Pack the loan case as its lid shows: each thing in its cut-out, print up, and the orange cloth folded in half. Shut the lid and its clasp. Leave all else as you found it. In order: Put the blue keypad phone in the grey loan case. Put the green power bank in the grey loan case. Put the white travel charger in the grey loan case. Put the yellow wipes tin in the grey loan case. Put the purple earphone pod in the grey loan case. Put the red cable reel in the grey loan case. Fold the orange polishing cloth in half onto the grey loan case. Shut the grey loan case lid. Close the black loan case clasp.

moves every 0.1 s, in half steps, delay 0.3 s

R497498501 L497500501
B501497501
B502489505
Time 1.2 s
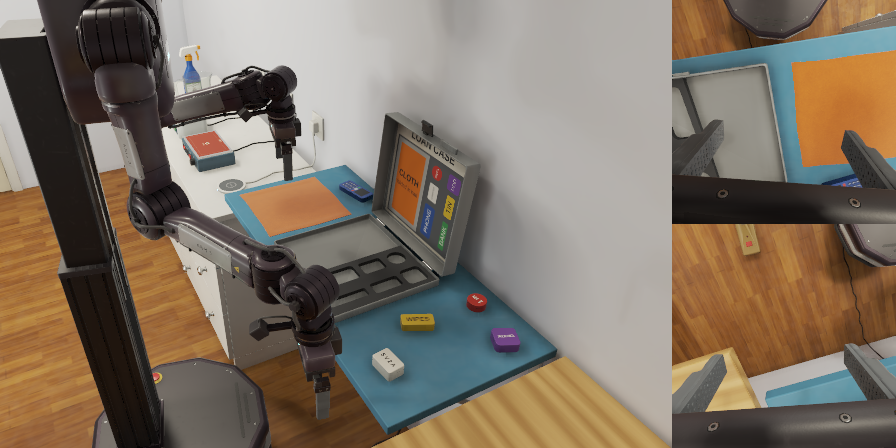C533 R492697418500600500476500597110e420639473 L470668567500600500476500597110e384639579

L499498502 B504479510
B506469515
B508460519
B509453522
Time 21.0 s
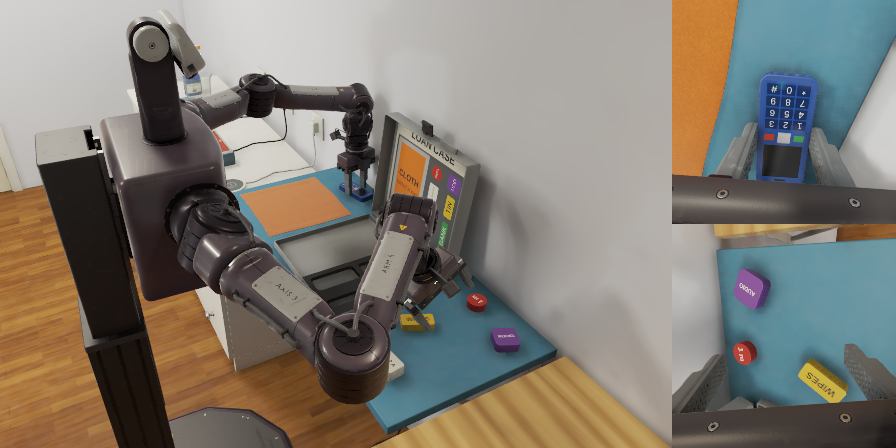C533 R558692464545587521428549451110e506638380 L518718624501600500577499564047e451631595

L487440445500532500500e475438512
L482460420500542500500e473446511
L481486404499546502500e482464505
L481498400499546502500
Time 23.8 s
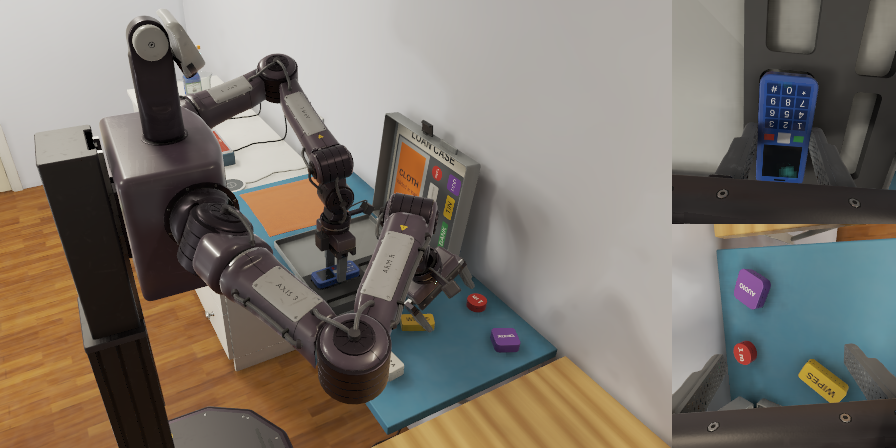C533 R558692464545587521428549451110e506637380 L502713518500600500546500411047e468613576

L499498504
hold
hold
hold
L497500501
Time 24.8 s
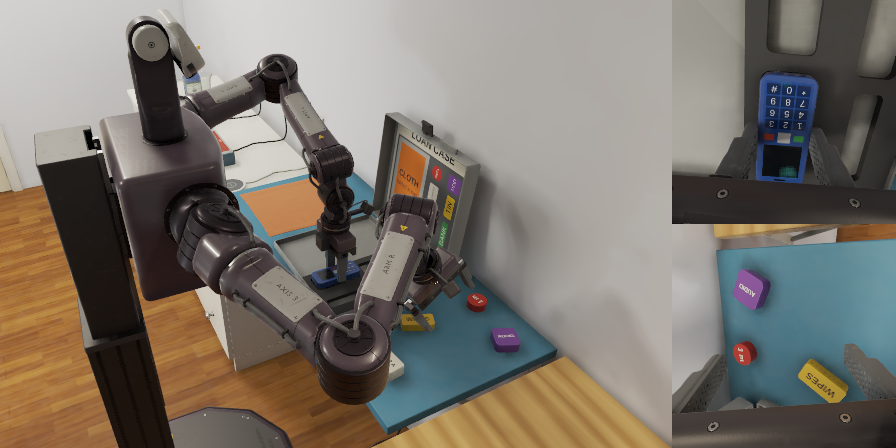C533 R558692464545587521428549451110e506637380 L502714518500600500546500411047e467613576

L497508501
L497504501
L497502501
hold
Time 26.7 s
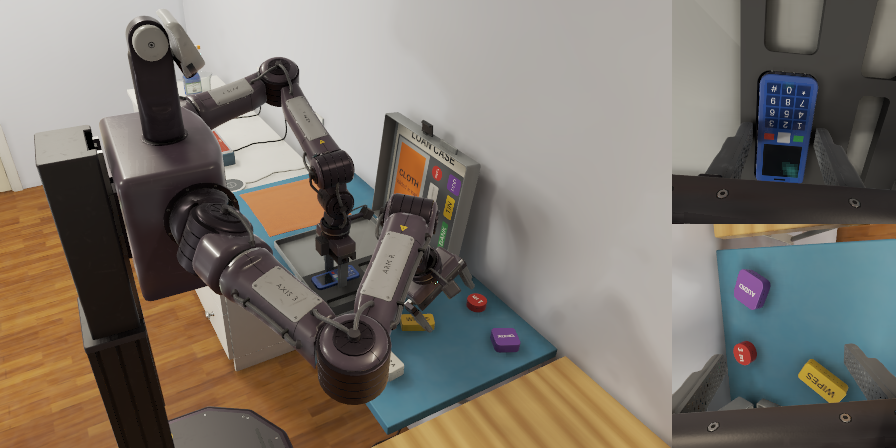C533 R558692464545587521428549451110e506637380 L502716518500600500546500411057e468615575

L504462568494448508500
L505478584492440509500
L505492591490440508500
L506498589491440506500
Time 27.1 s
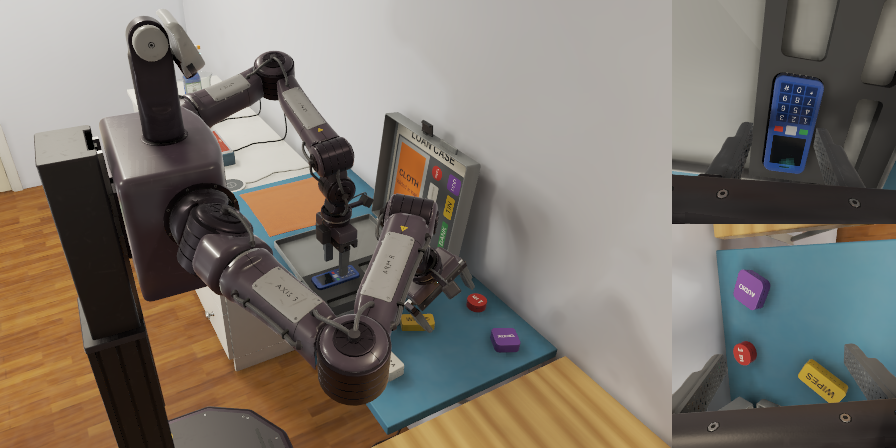C533 R558692463545587521428549451110e506637380 L502709522498600499555500417057e464612580

L508498591491440506500e452512542
L508498591489442505500e450510538
L510496592491440503500
L510496592490440500500
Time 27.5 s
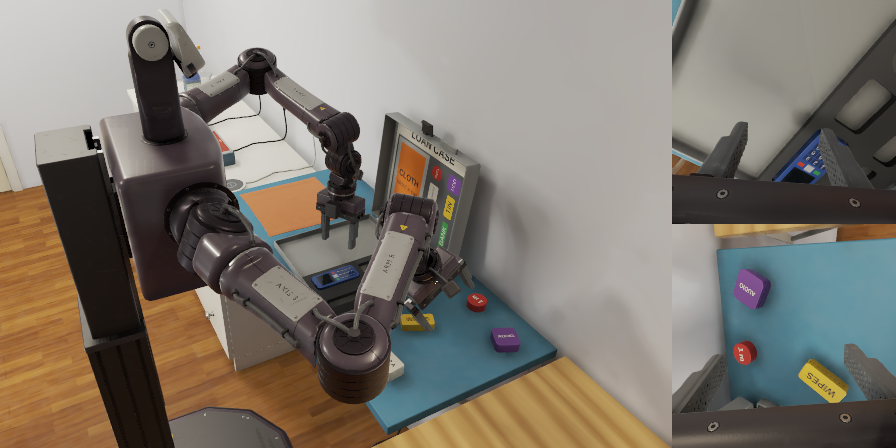C533 R558692464545587521428549451110e506637380 L504706541495599490587500451066e452615593

L513498591488440499500
L513498591488440499500
L513498591489440498500
L517498592491440496500
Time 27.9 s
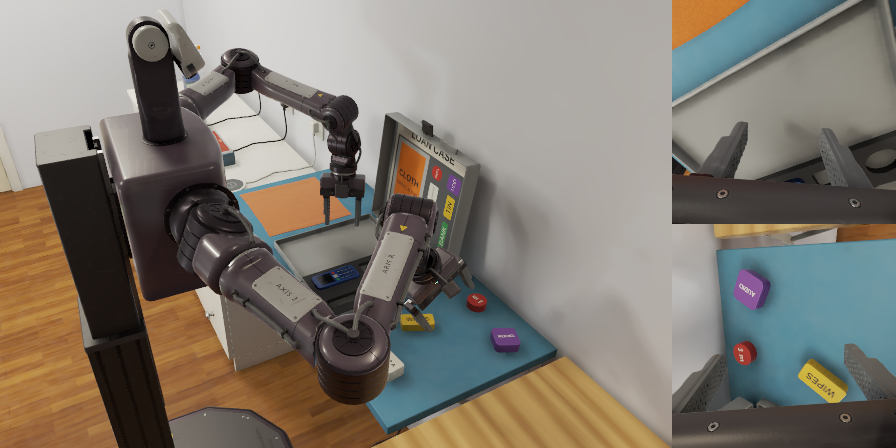C533 R558692464545587521428549451110e506638380 L507705562499598480600500495066e440617601

L525502590491440496500
L536504585490442493500e491512503
L550510576493446493500
L564514559496460495500
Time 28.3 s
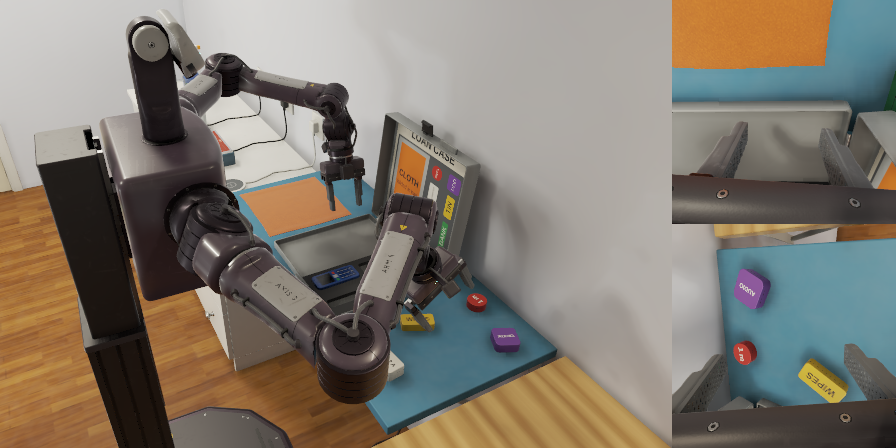C533 R558692464545587521428549451110e506638380 L510705582511596474591500541066e429622606

L567518536498478496500
L555514519499490497500
L536508508
hold
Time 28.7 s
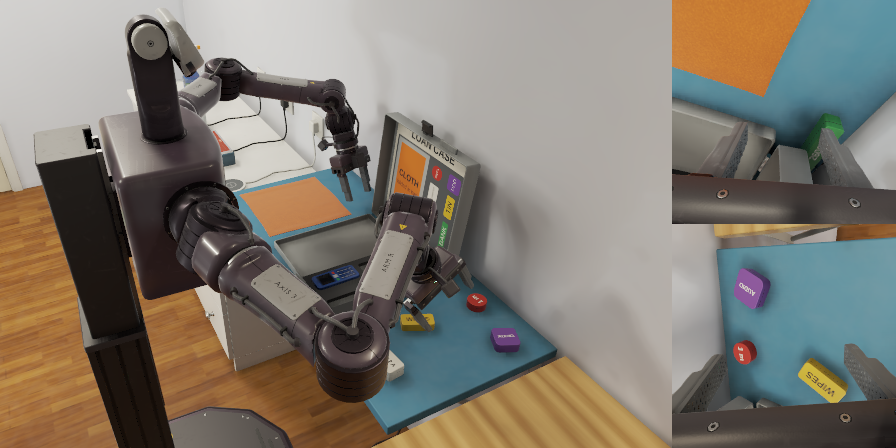C533 R558691464545587521428549451110e506637380 L521708599525594476569501573066e431625606

hold
hold
L498498499
L502504497
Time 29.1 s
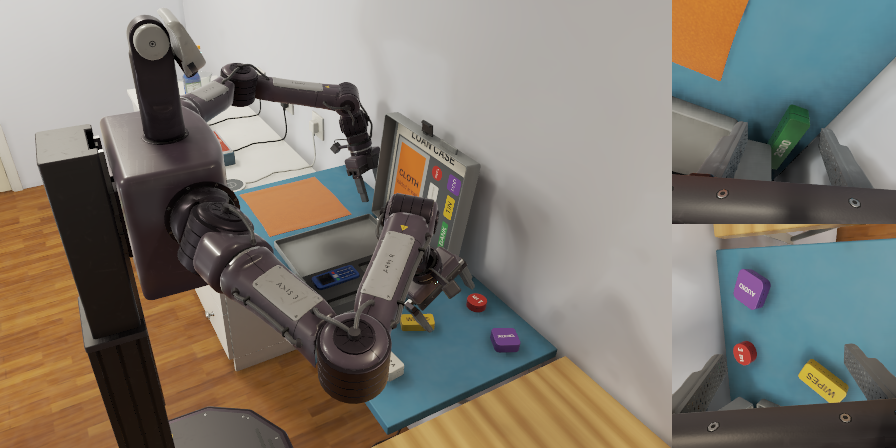C533 R558692464545587521428549451110e506637380 L530710602527593476565500576066e439627603

L506518495500498500500
L507526493500496500500
L507526493
L505520493500498500460
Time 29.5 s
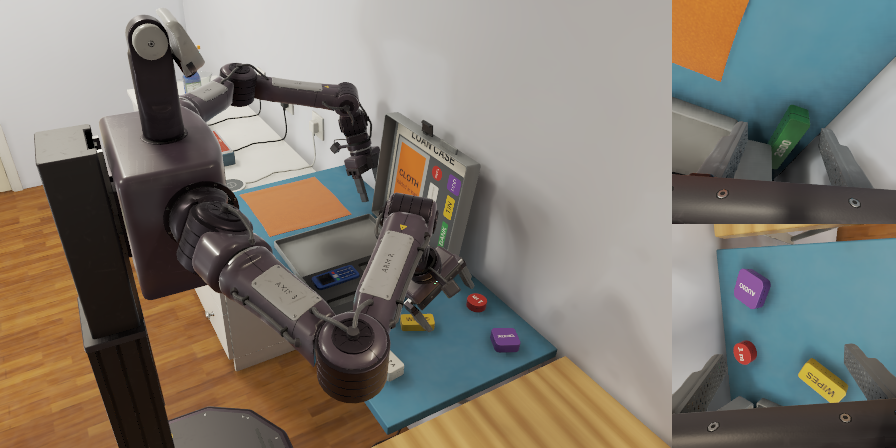C533 R558691464545587521428549451110e506637380 L530710602527593476565500576066e439627603

L502510494500500500460
L499502497501500498460
hold
hold
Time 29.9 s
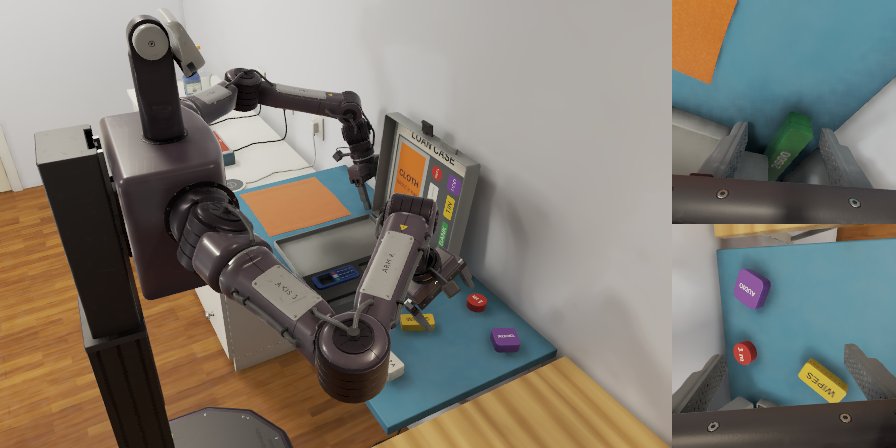C533 R558692464545587521428549451110e506637380 L532716601527593477564501577066e442630601

L497498501500500500460
L498500499500500500461
hold
hold
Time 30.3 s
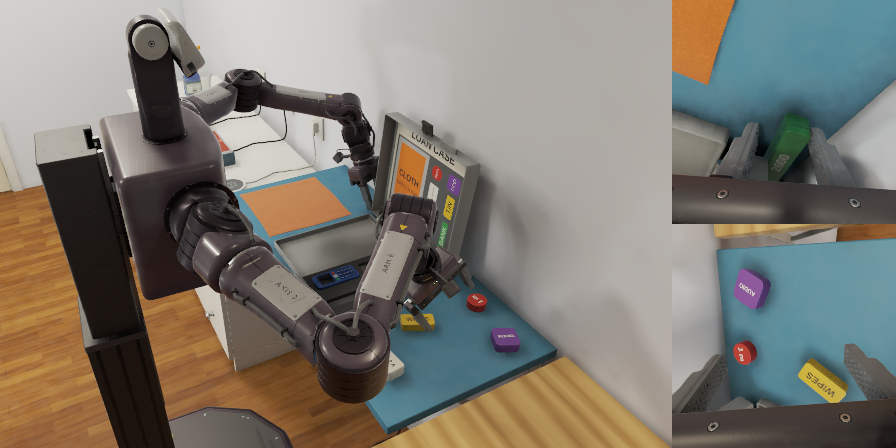C533 R558692464545587521428549451110e506637380 L532717601528593477564500577039e441630601

hold
hold
hold
hold
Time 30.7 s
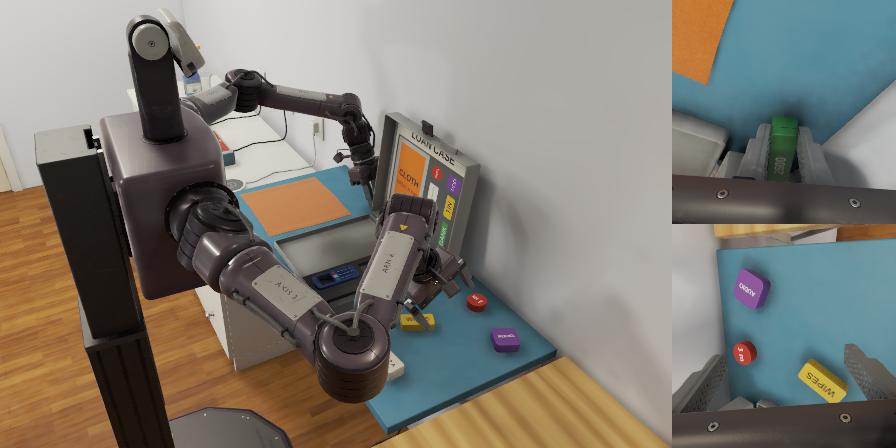C533 R558692464545587521428549451110e506637380 L532717601528593477564500577023e442630601

hold
L497498498
L495498497
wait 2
L486492510
L472486522
L454478539
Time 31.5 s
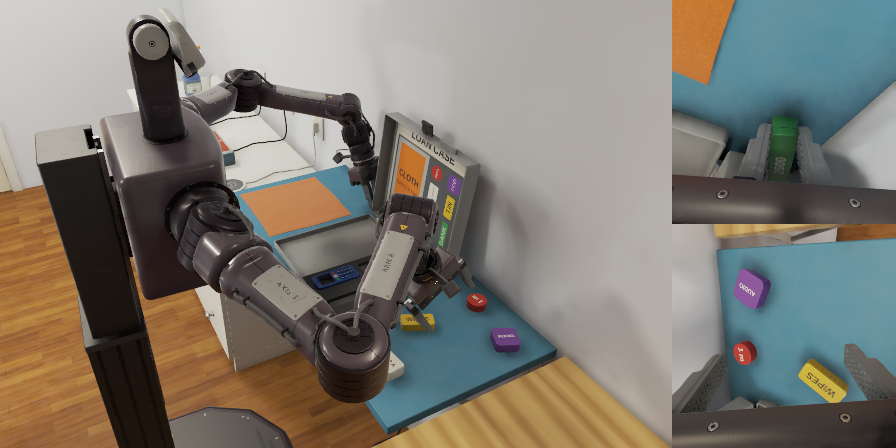C533 R558692464545587521428549451110e506637380 L532717601528593478563500577023e441630602

L437474549e453482519
L422470532500510500500e441478525
L413468499500522500500e434482522
L417468462500534500500e438484516
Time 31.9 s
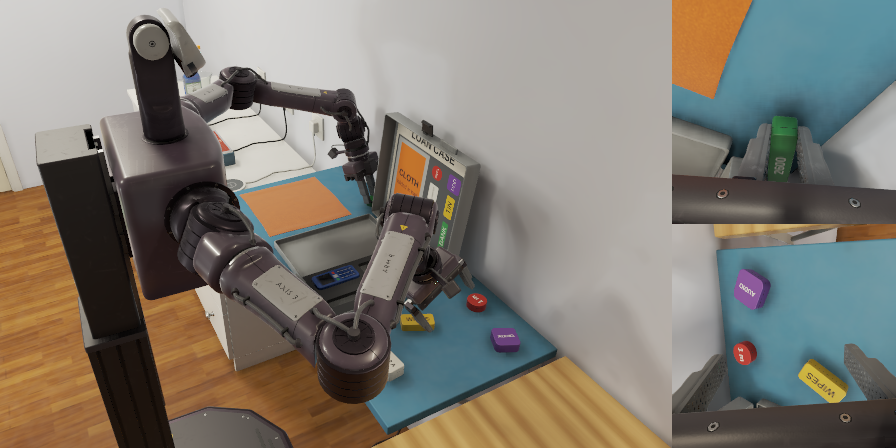C533 R558692464545587521428549451110e506637379 L527714606528593477564500577023e436629604

L427472433499546502500e461484507
L449480412499552502500
L471484400500554500500
L489490396500554500500
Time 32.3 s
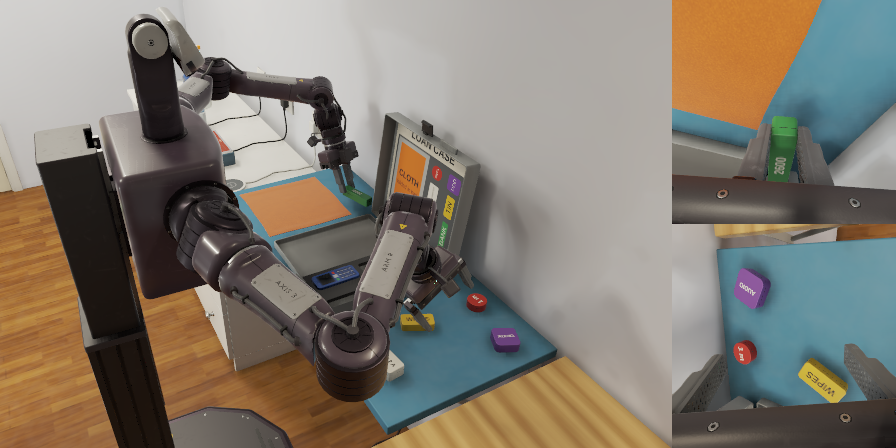C533 R558691464545587521428549451110e506637380 L509708606525593474574499567023e420624609

L504492396499552502500
L511496396499552502500
L514498398500552500500e576484474
L516498399498552499500e583484465
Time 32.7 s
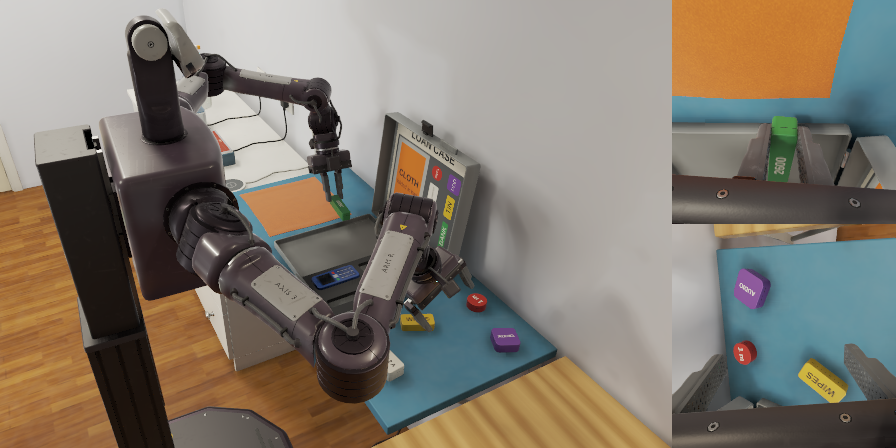C533 R558692464545587521428549451110e506637380 L502705586512593466595499532023e420622609

L516498402498552499500e586486457
L515498401500552500500
L516498402500552500500
L516498402500552500500
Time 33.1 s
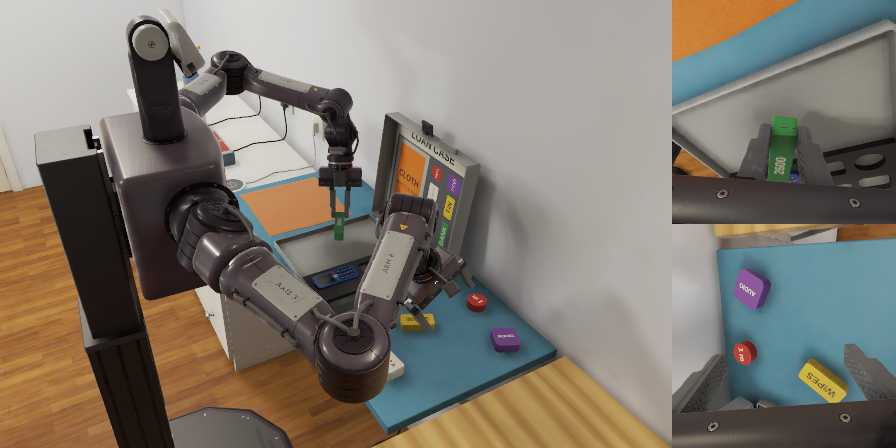C533 R558692464545587521428549451110e506637380 L506704563497593464600500492023e437619603

L515498404498550499500
L515498404498550499500e576476411
L515498404498552499500e574466393
L517498405501552498500
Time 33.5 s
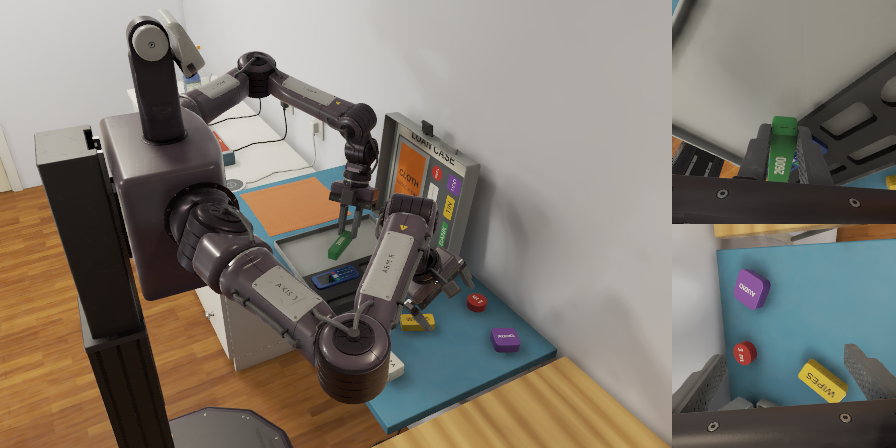C533 R558692464545587521428549451110e506637380 L510704541482593468588501453023e455617591

L517500408501548498500
L515512415500536500500
L513524429498524499500
L507532458498512499500
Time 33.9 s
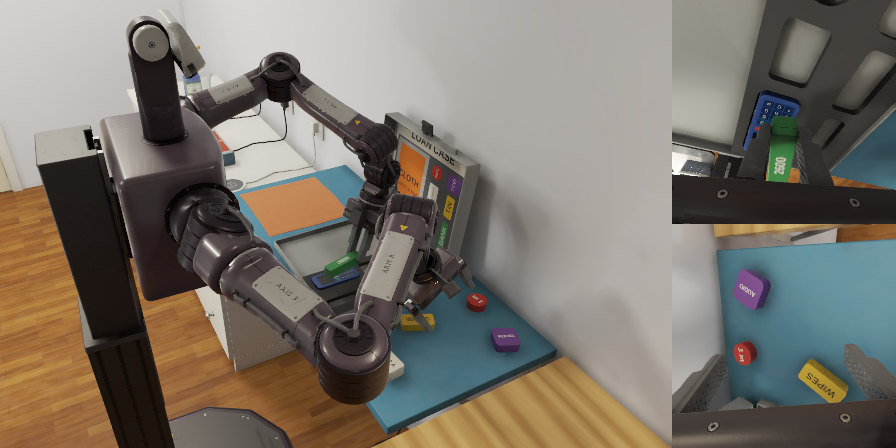C533 R558692464545587521428549451110e506637380 L514704519472593478562500422023e471611569

L499532487
L497520501
hold
hold
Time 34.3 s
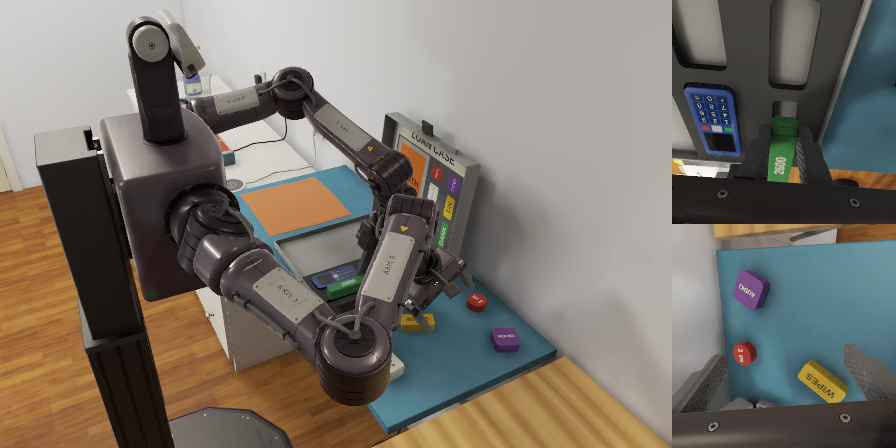C533 R558692463545587521428549451110e506638380 L517709504467593484545500411023e478614551

hold
hold
L497500501500498500500
L496504502500496500500
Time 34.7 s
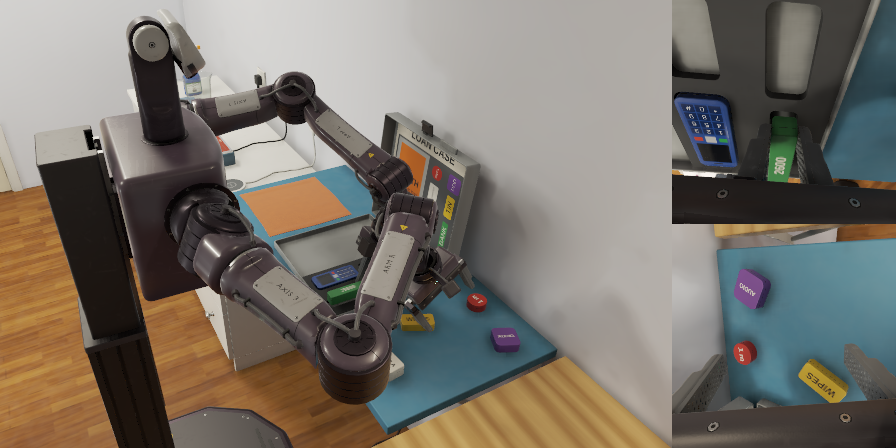C533 R558692464545587521428549451110e506638380 L517712504468593484545500411023e479616551

L496506502
L497508501
L497510501
L497510501
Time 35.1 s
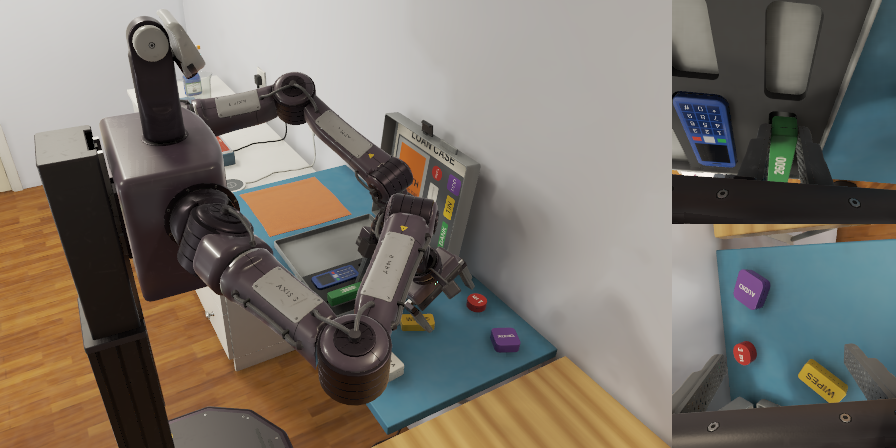C533 R558692464545587521428549451110e506638380 L517713504468593483547500412023e479616551

L497506501
L497504501
hold
hold
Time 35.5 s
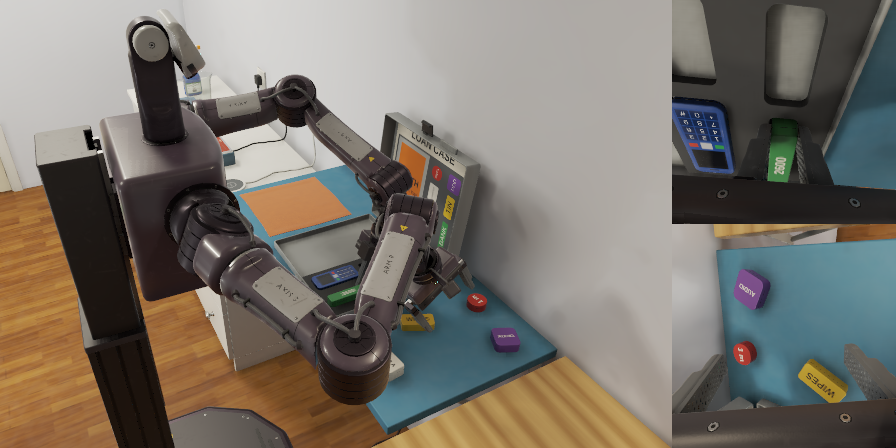C533 R558692464545587521428549451110e506638380 L517715504468593483547500412023e479618551

L497500501500500500510
hold
hold
hold
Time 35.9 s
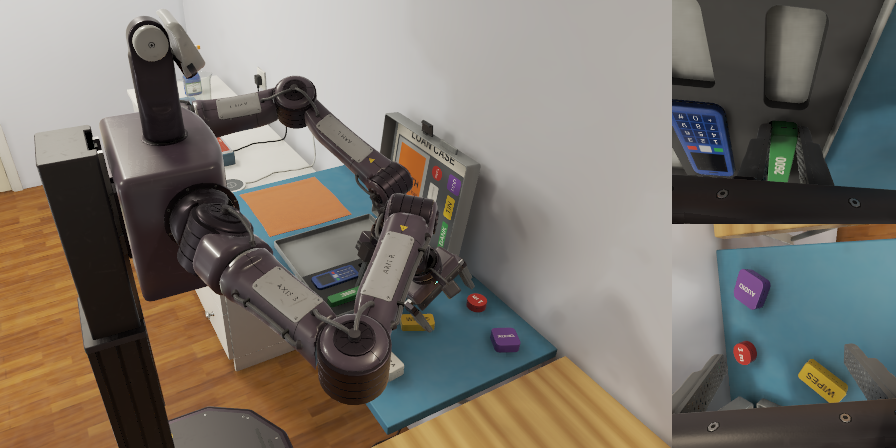C533 R558692464545587521428549451110e506637380 L517716504468593483547500412023e479618551

R496500499500500500460 L497496501
R483506493497500505460 L497478501
R466512486494500513460 L495456507501496498507
R448520481491500520500e505484503 L490444532502478497500
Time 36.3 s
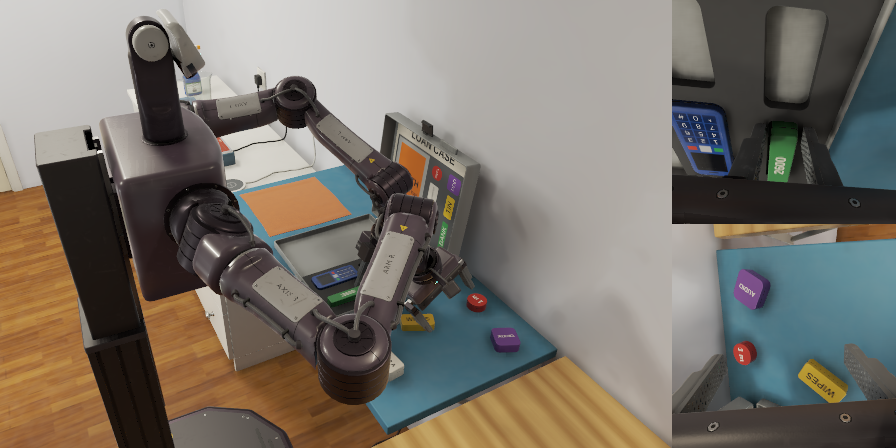C533 R558692464545587521428549451110e506638380 L517715504468593483547500412033e479618551

R432530472486500527460e504474498 L485444560505460493500
R424532469486500531472e502468497 L480464586506450492500
R421536467485500533500e503462499 L478488599507446493500e470500562
R425538465486500531500e505468503 L477500601507446493500e437504595
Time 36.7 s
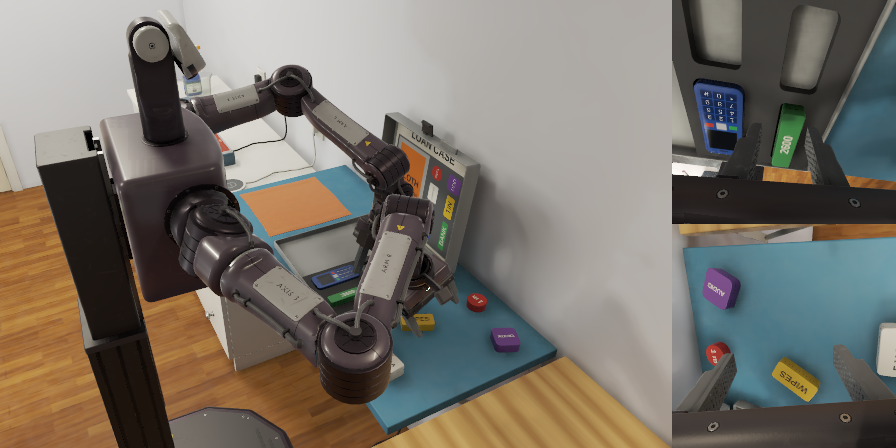C533 R550696459534593516423538448083e506636380 L517706508472594481557501418040e477614557

R431538467487500530500e507478507 L477498601508444491500e458508558
R447534478489500524500e513486513 L476498602509444494500e428508579
R469530486492500519500e514490515 L476500605510446492500
R485516494 L475502607511446495500
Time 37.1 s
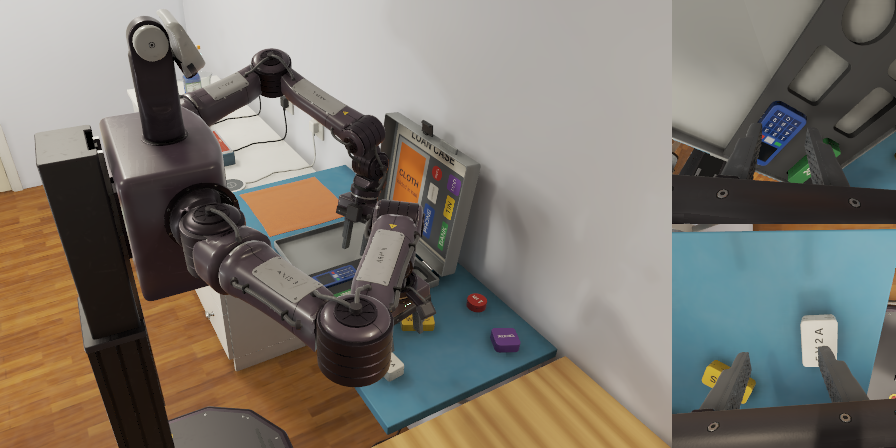C533 R534704452511599505417512446062e506629379 L512703530486597478585501448040e464612580

L476498605511446498500
R497500501 L475498604512446501500
L475498604512446501500
L475500604512446504500
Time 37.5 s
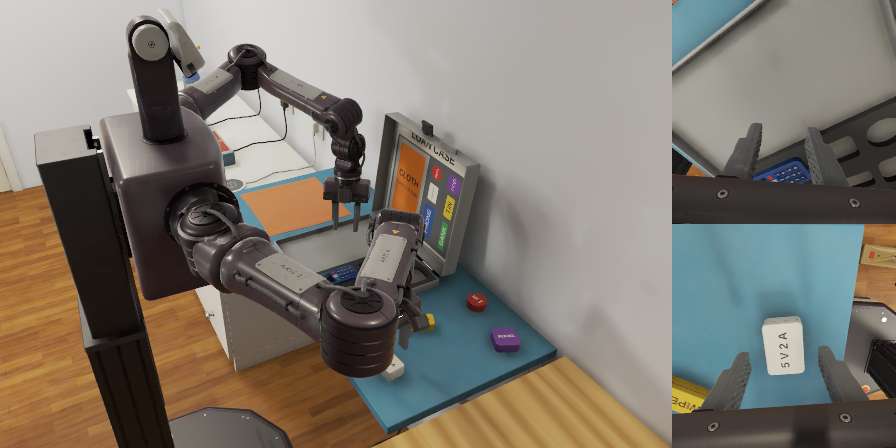C533 R528710450500600501416501445062e507627381 L508704553498598483599500488040e447613596

L475500604512446504500e463500516
L475500604511446505500e468496512
L475500599511448505500e477488506
L479504580509458504500e487488501
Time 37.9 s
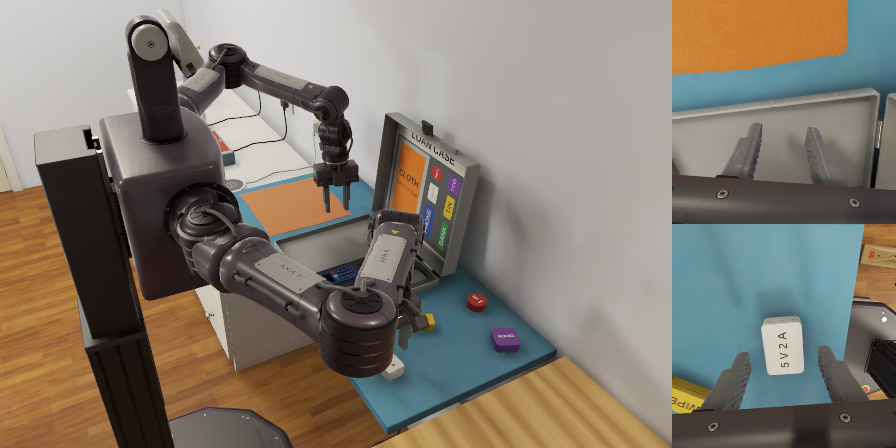C533 R528710450500600501416501445062e507627381 L502703576502600492596501530040e434615604

L484504555505470503500
L491502528503486502500
L494500508502496501500
hold
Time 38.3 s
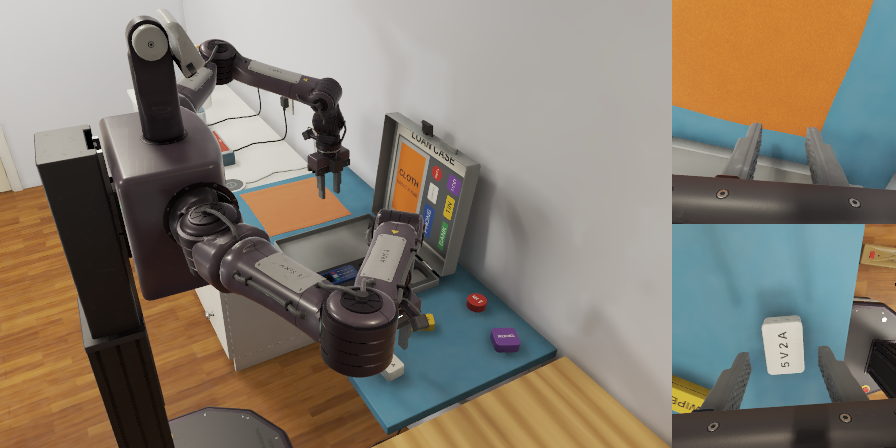C533 R528710450500600500416501445062e507627381 L498704596500600499579500561040e427613605

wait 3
R498500499
R499500497
hold
hold
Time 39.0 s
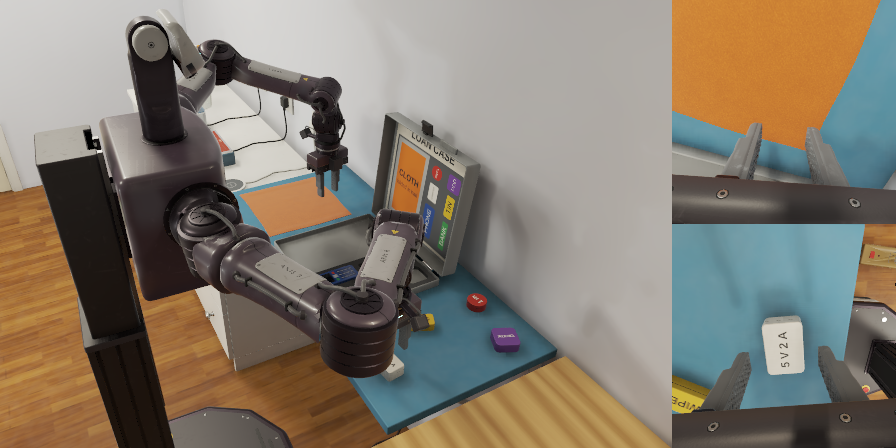C533 R528710450501600501416501445062e507627381 L497705598500600500576501565040e427613606

hold
R499514502e508494510
R500528500e510492514
R498532499
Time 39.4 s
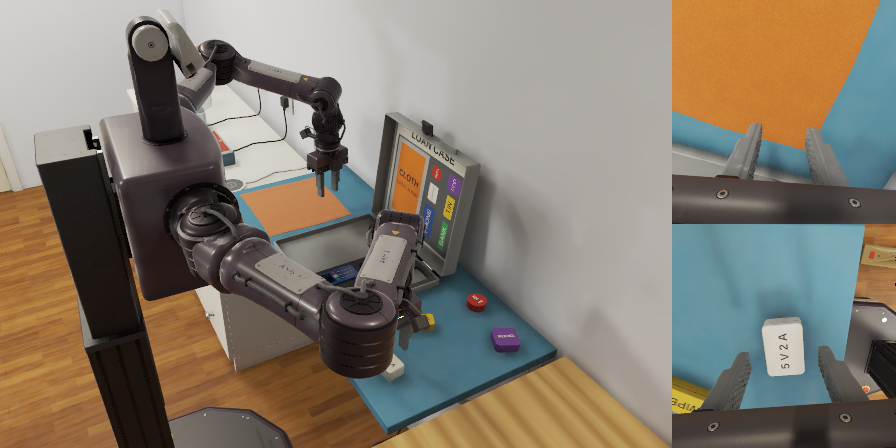C533 R528710450500600501416501445062e507627381 L497705598500600500576501564040e427613606

R497528498500500500460
R498516499500500500460
R497506501500500500460 L498498499
hold
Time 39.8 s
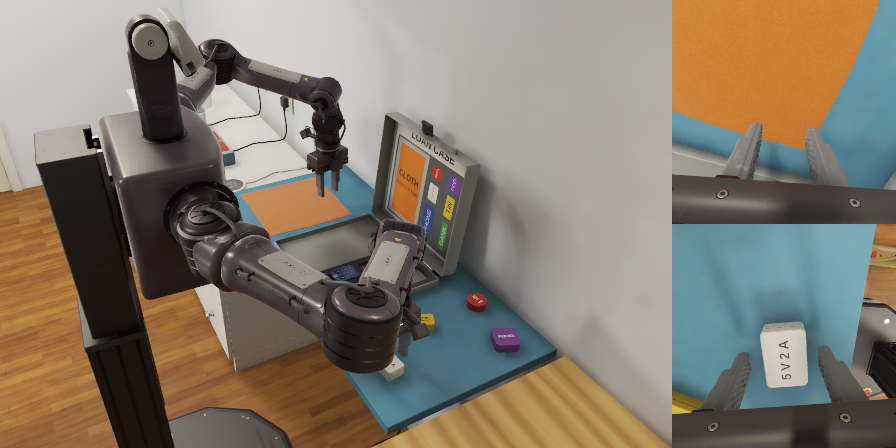C533 R528716450500600500416500445062e508626382 L497705598500600500576501564040e427613606

R498498499500500500460
R498498499500500500460
hold
hold
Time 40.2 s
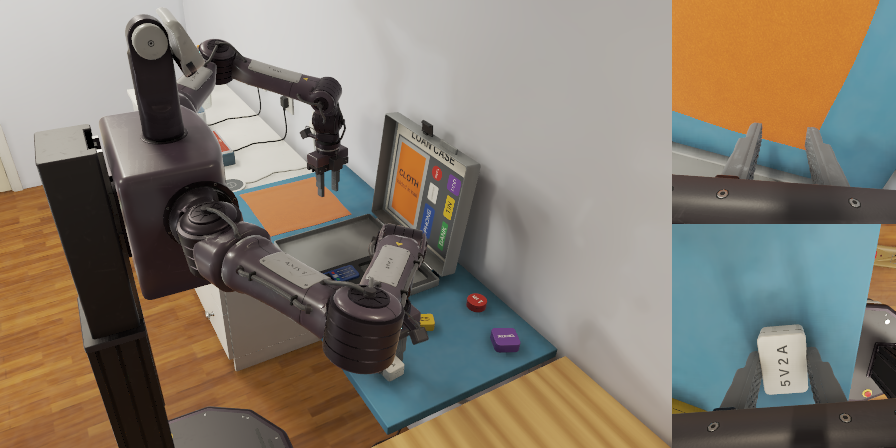C533 R528717450500600500416500445039e509627382 L497705598500600500576501564040e427613606

R498478499
R499458504500496500500e502482504
R497444525500482500500e518460527
R495442550500466500500e532444546
R495460574500458500500e545444572
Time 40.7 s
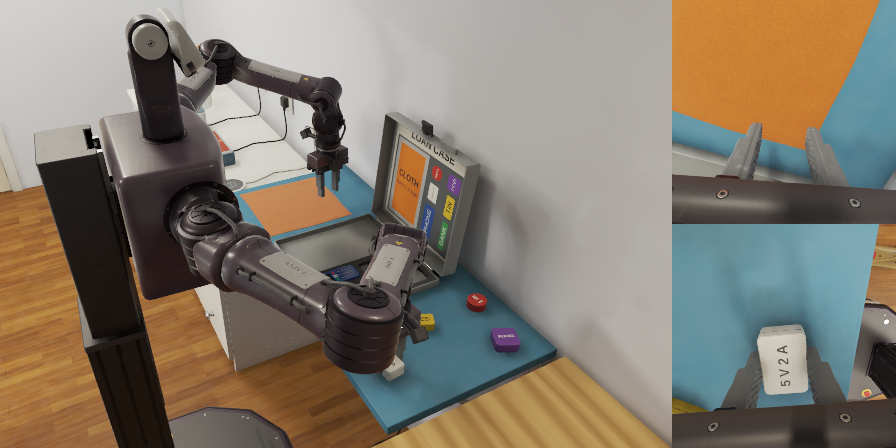C533 R528716450500600500416500445039e508626382 L497705598499600500576501564040e427613606

R495484591500452500500e550448593
R496494597500450500500e546452602
R495496596500450500500e538466604
R492498596500452500500e532482602
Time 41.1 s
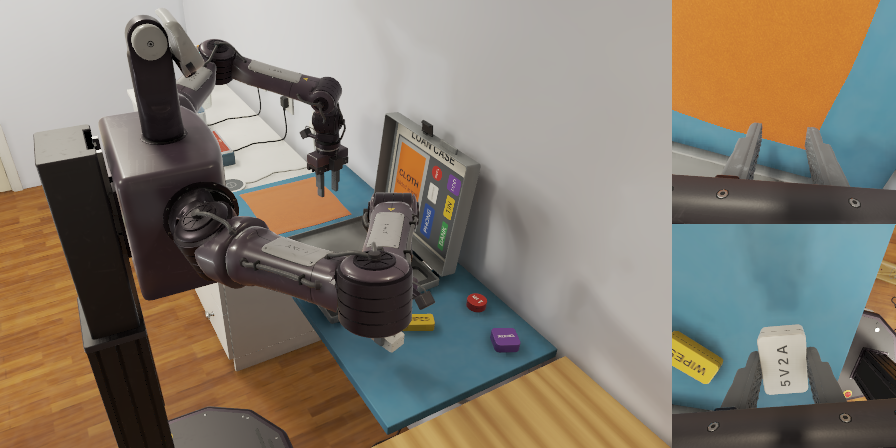C533 R527705460500600500431500428039e514616391 L497704598500600500576501564040e427613606

R494498598503452499500e525492602
R495498596503450499500e516490601
R495498596503450499500
R495500596500452500500
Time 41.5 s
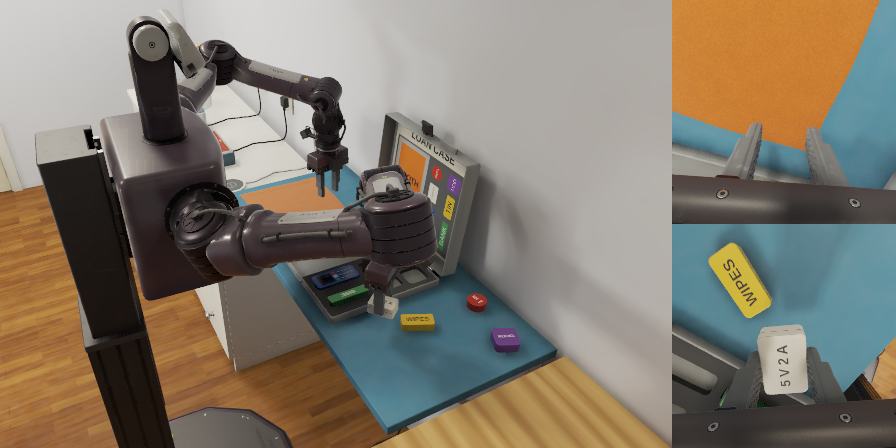C533 R527704482500600499463499407039e523608413 L497705598499600500576501564040e427613606

R495500596500452500500
R495498596503450499500
R494500593503452499500
R497514583501456498500
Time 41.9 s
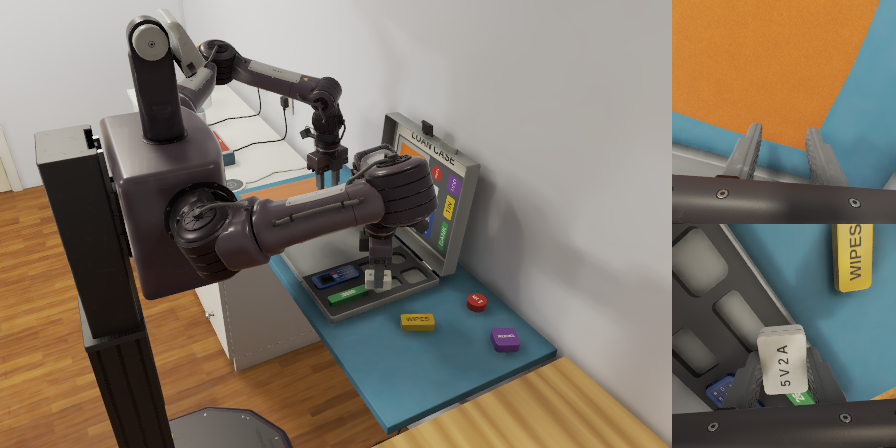C533 R526705504500600499500499400039e525606435 L497705598500600500576501564040e427613606

R497528568501462498500
R497534539503476499500
R499532509
R501518496
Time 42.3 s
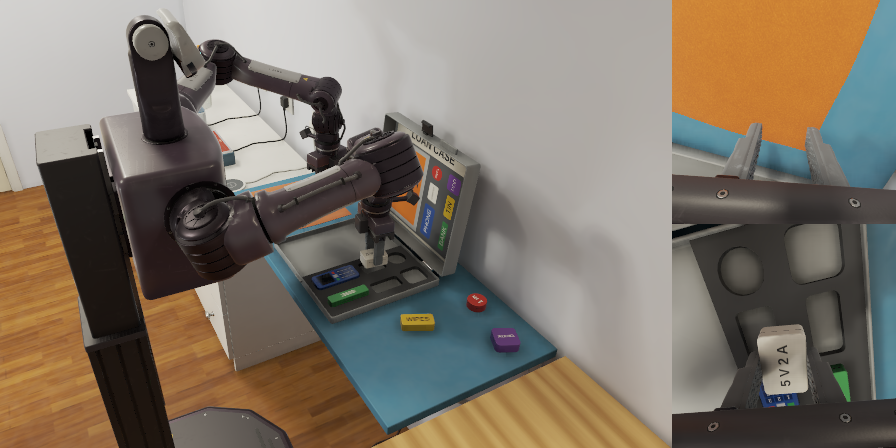C533 R525706525500600499536500407039e521607456 L497705599500600500576501564040e427613606

hold
hold
R498498499
R498500499
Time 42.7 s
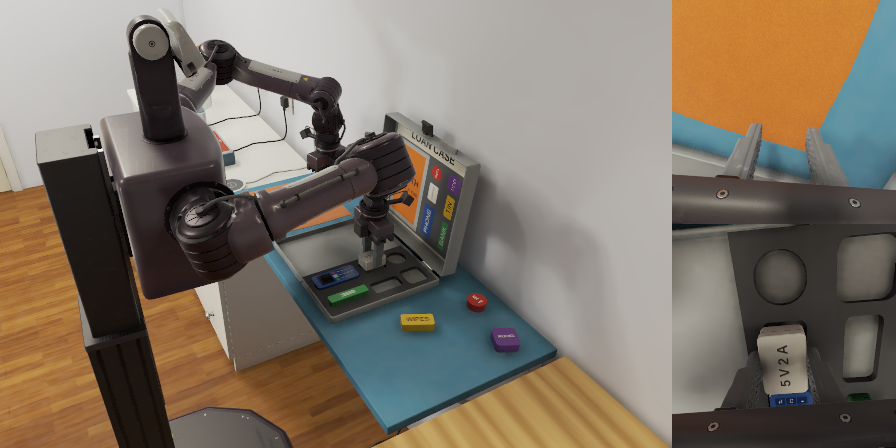C533 R525713530500600501546500411039e520611462 L497705598500600500576501564040e427613606

R499502497
R501502496
R501504496
R499508497
